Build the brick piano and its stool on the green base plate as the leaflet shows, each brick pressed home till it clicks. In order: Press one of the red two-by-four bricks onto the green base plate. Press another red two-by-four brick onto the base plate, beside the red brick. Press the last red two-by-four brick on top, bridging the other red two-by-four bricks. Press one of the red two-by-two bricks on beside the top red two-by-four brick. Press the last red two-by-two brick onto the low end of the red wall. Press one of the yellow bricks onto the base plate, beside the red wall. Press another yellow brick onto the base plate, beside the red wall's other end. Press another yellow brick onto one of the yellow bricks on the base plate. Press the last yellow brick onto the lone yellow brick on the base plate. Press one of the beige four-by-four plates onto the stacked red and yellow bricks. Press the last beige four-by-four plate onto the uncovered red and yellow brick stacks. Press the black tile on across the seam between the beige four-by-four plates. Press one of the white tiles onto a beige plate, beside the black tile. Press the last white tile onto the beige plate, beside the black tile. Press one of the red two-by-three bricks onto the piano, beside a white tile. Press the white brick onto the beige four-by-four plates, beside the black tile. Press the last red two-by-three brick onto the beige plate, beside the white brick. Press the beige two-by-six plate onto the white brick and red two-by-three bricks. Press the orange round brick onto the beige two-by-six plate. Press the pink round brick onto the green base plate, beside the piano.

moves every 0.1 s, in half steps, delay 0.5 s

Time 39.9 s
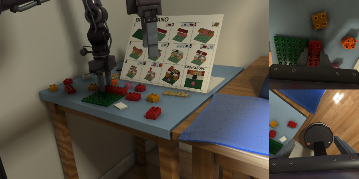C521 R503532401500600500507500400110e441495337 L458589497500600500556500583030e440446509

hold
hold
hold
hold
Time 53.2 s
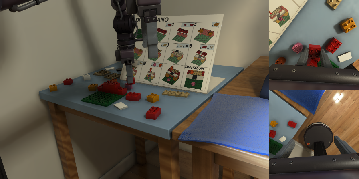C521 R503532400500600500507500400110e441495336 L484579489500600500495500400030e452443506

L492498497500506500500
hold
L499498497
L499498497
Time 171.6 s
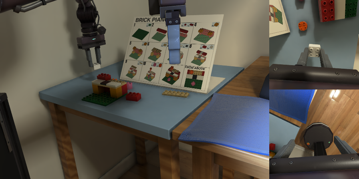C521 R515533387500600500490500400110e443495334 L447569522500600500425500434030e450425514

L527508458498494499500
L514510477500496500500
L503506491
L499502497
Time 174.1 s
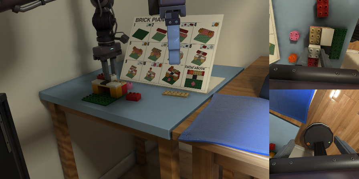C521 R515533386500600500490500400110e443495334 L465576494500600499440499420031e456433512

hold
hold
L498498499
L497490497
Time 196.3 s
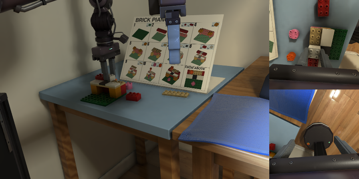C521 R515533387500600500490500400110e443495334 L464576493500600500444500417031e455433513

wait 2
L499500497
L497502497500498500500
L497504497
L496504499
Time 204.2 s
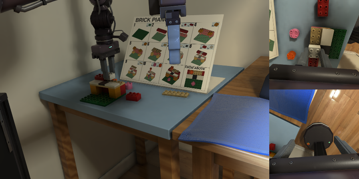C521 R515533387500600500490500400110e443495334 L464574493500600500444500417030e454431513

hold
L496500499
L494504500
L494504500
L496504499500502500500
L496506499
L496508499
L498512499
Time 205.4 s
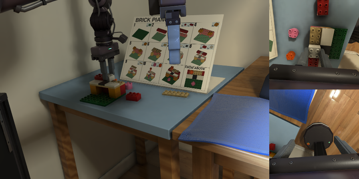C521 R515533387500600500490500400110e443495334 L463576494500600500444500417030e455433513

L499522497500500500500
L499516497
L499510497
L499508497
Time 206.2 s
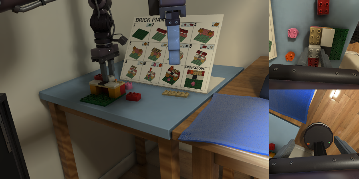C521 R515533387500600500490500400110e443495334 L463577494500600501444500417030e455434512

L499498497500500500513
hold
hold
hold
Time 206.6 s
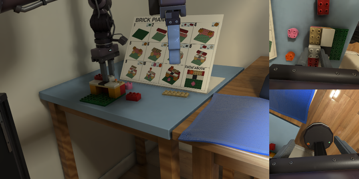C521 R515533387500600500490500400110e443495334 L463577494500600501444500417030e455434512

hold
L498498499
L498498499500500500504
hold
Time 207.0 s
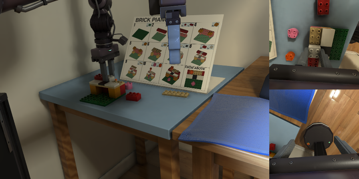C521 R515533387500600500490500400110e443495334 L463577494500600500444500417030e455434512

L499496497
L499478497
L504460493
L530466472500496500500
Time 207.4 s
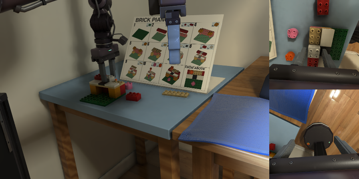C521 R515533387500600500490500400110e443495334 L463577493500600500444500417043e455434512

L558484447500492500500
L570514435500490500500
L573538434500488500500e547564478
L564546441500490500500
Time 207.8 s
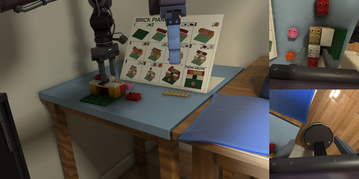C521 R515533387500600500490500400110e443495334 L463575493500600500444500417047e454432513

L551542456501494498500
L528536472500496500500
L515526482
L505512491
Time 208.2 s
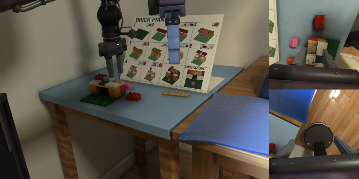C521 R515533387500600500490500400110e443495334 L474572484500600500448500415047e456434512

hold
hold
hold
L498512499501498498500
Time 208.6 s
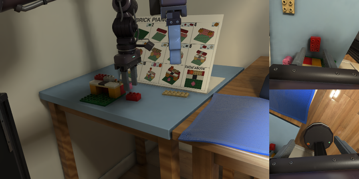C521 R515533387500600500490500400110e443495334 L485581474500600500453500412047e465446507

L498526499
L499530497
L499522497500500500460
L499512497500500500460
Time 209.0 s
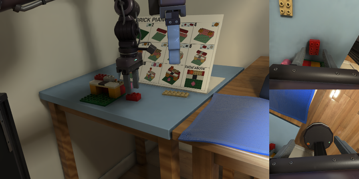C521 R515533387500600500490500400110e443495334 L486583473500600500453500412047e466448506

L498502499500500500460
hold
hold
L499498497500500500463
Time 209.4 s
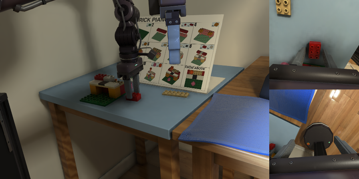C521 R515533387500600500490500400110e443495334 L486589473500600500454500411047e467451504

hold
hold
L498496499
L498476499500502500500
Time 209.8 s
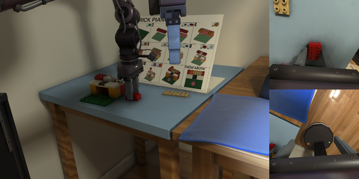C521 R515533387500600500490500400110e443495334 L486589473500600500454500411031e467452503

L494450504500504500500
L481424519501508498500
L466412533500512500500
L453432547500512500500
L446464556500512500500
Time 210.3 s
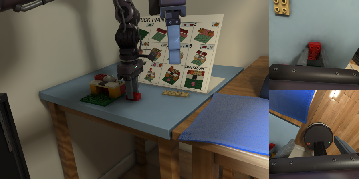C521 R515533387500600500490500400110e443495334 L486589473500600500454500411030e467452503

L455484546500508500500
L471492530
L485496514
L492498504
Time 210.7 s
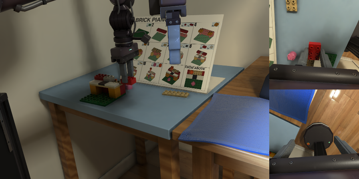C521 R515533387500600500490500400110e443495334 L482573479500600500448500415030e461439510

hold
hold
L494506500500502500500
L492516499
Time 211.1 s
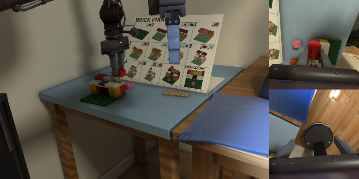C521 R515533387500600500490500400110e443495334 L474570488500600500444500417030e455431513

L491520497
L491518497
L492516499
L495514496
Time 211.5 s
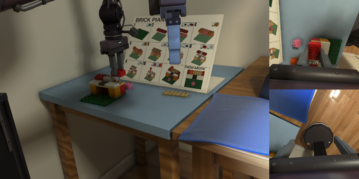C521 R515533387500600500490500400110e443495334 L473570488500600500444500417030e455430513

L497512497
L496510499
L496520499502500501500
L499522497
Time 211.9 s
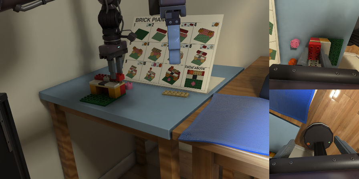C521 R515533387500600500490500400110e443495334 L472574488500600500443500418030e456433512

L499524497
L498530499
L498532499
L498528499
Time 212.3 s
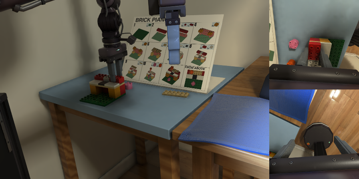C521 R515533387500600500490500400110e443495334 L471576488500600500444500417030e457435512

L498518499
L498510499
L499508497
hold
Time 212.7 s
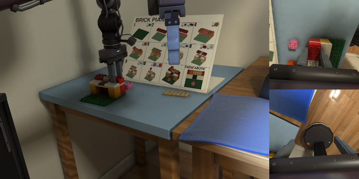C521 R514533386500600500490500400110e443494334 L471577488500600501444501417031e458437511

hold
hold
L499502497
L498498499500500500513
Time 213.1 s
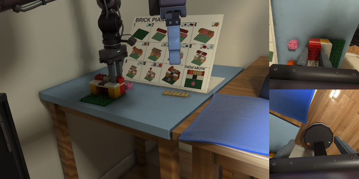C521 R515533387500600500490500400110e443495334 L471577488500600500444500417030e458437511

hold
hold
hold
hold
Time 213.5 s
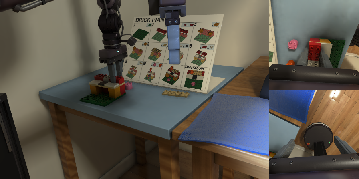C521 R515533387500600500490500400110e443495334 L471577488500600500444500417030e458437511

L499498497
L499498497500500500504
hold
L498496499
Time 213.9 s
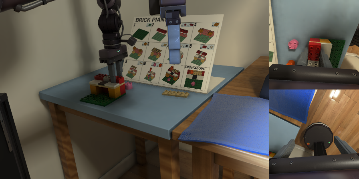C521 R515533387500600500490500400110e443495334 L471577488500600500444500417036e458436511

L498476499
L503456497
L531452489
L565460482500498500500
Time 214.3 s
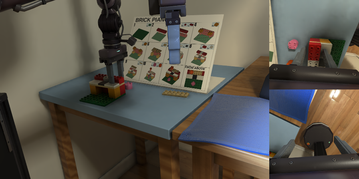C521 R515533387500600500490500400110e443495334 L471577488500600500444500417047e458436511

L594484477500496500500
L610510473500494500500
L614522473500492500500e559556473
L614524473500492500500
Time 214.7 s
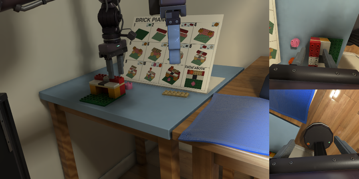C521 R515533387500600500490500400110e443495334 L472571488500600500444500417047e456432512

L614524473500494500500
L606526474500494500500
L590530477
L567536482503498499500
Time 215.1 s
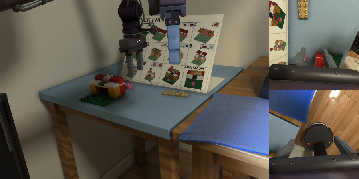C521 R515533387500600500490500400110e443495334 L494570483500600500447500415047e460435511

L537534489
L512530496
L497518501
hold
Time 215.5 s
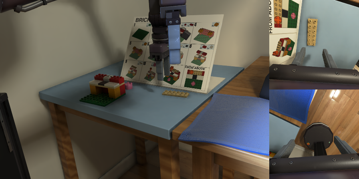C521 R515533387500600500490500400110e443495334 L518576478500600499451499413047e474447503

hold
hold
hold
hold
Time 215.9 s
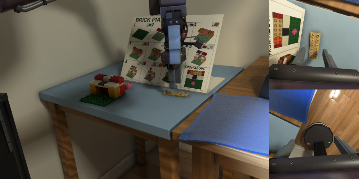C521 R515533387500600500490500400110e443495334 L526583476500600500451500413047e481455494

hold
L499496497
hold
hold
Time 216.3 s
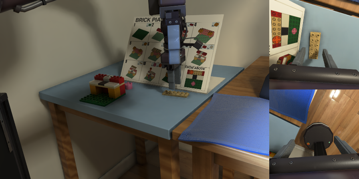C521 R515533387500600500490500400110e443495334 L526583476500600501451500413047e481456494

L498498499
hold
L498506499
L498518499
L497526497
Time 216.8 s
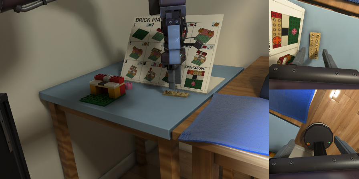C521 R515533387500600500490500400110e443495334 L526583476500600501451501413047e481455494

L497528497
L498524499
L498516499
L497508497500500500460
L496502499500500500460
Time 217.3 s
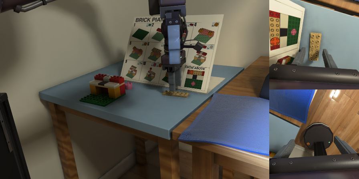C521 R515533387500600500490500400110e443495334 L526586476500600500451500413047e482457493

L498498499500500500460
hold
L499498497500500500460
L499498497500500500469
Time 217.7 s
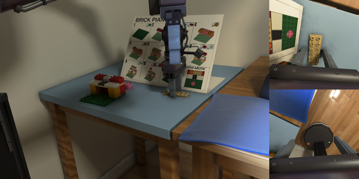C521 R515533387500600500490500400110e443495334 L526591476500600501451500413047e483461489

hold
L498498499
L496484499
L496460501
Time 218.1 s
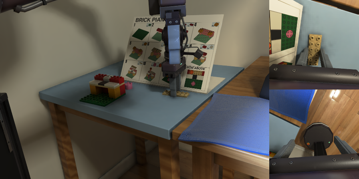C521 R515533387500600500490500400110e443495334 L526591476500600500451500413031e483461489

L479436506
L452416511500502500500
L418422519500504500500
L392448527498506499500
L375472532498506499500
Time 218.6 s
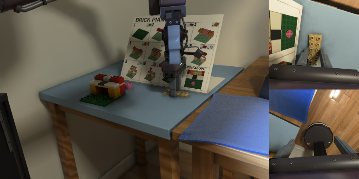C521 R515533387500600500490500400110e443495334 L526590476500600500451500413031e483460490

L372480536500506500500
L372482536500506500500
L373484534500506500500
L380486530
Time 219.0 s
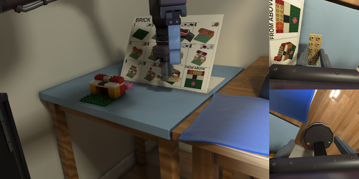C521 R515533387500600500490500400110e443495334 L516575479500600501450501413031e474447503

L394490526500504500500
L419498522
L447508514
L472510508
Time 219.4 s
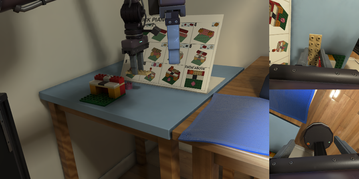C521 R515533387500600500490500400110e443495334 L489570486500600500446500416031e460435511

hold
L496500499
hold
hold
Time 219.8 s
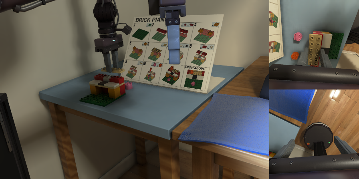C521 R515533387500600500490500400110e443495334 L465568493500600500444500417031e452427514

hold
L499504497
L497508497
L497510497
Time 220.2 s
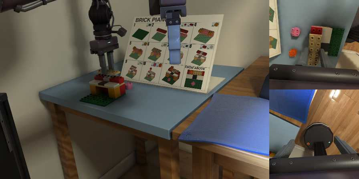C521 R515533387500600500490500400110e443495334 L463569494500600500444500417031e453427514

L498510499
L498508499
L497508497
L499514497
L498522499
